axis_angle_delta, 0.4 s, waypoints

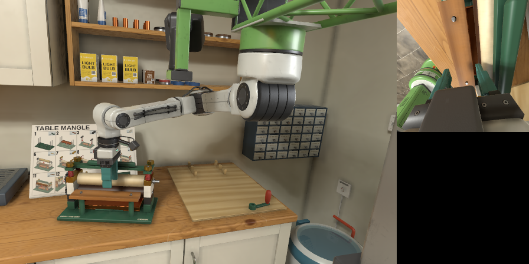R 617 381 1049, 0 -1 -100, 98 -21 0, 55. Base. Camera -210 300 1423, 94 -25 -23, -24 -97 6

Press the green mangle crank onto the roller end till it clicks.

position: 1.2 -3.0 7.1; rotation: -0.13 0.08 -0.99 3.7
base: 0.0 0.0 0.0
